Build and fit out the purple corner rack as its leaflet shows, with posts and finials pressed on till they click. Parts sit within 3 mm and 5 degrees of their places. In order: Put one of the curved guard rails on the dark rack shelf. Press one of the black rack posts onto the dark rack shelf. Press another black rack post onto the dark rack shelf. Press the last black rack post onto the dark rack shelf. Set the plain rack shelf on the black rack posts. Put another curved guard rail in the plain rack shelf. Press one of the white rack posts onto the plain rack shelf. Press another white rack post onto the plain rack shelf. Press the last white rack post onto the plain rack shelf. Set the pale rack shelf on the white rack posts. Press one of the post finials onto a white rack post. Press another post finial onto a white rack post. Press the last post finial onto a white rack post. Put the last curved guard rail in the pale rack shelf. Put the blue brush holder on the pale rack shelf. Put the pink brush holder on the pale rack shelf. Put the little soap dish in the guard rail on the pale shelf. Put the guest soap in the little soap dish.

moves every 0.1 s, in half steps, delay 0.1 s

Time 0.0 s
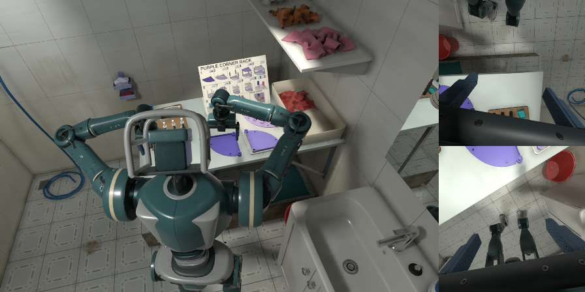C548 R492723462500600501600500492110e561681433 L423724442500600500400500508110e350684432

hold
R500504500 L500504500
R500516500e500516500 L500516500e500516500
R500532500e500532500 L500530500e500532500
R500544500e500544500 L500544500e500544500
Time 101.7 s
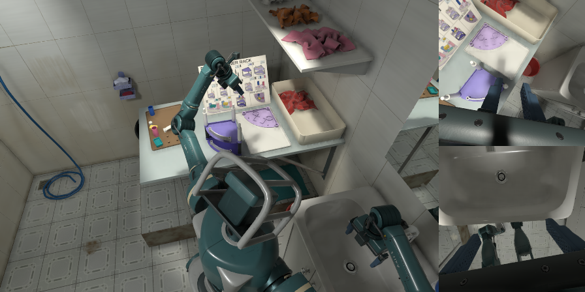C548 R605740344500600500536500407110e610702271 L512690499541587527554501416031e451703464

B503507498
B505511496
B507516494
B510520492
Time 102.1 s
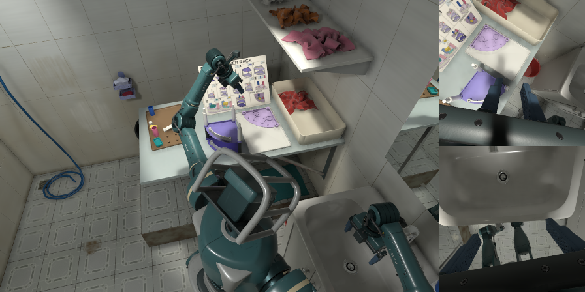C548 R605740347500600500535500406110e609702274 L514690504541587527553501415031e452703469

B512524490
B513528489
B514531488
B515533488
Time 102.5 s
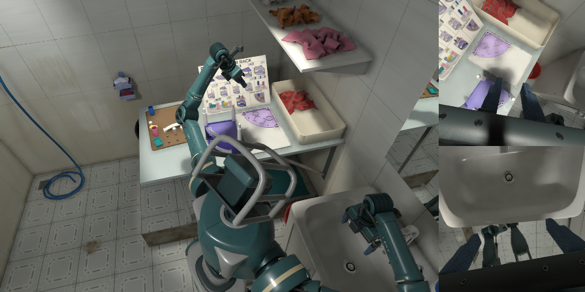C548 R604740357501600500532500405110e606702283 L518690516542587526550501414031e455703483

B517535487
B518537486
B518538485
B518538485
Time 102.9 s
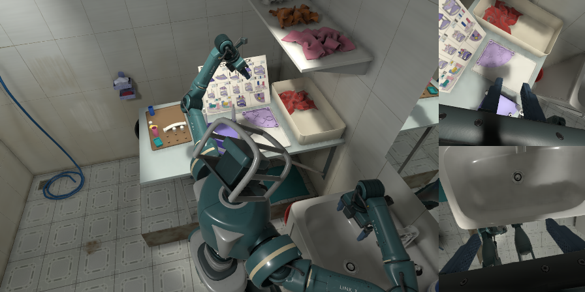C548 R603740370500600500528500404110e602702296 L523690532543587524547501412031e459703502

B518537486
B517536486
B516535486
B516534487
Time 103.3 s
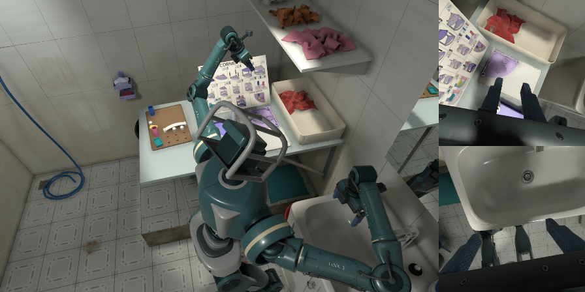C548 R602740382501600500524500403110e598702309 L530690548544587522543501410031e465703521

B515531489
B513527490
B511523491
B509520492
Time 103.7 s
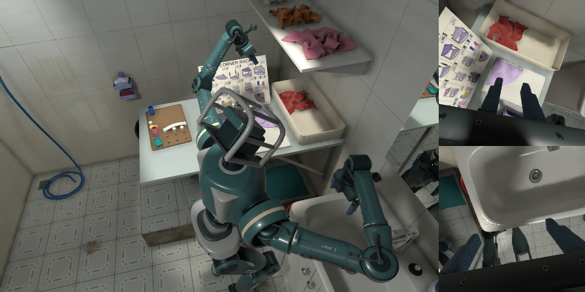C548 R602740392501600500521500402110e596702319 L535690560545587521540501408031e469703535

B507516494
B505511495
B503506497
hold
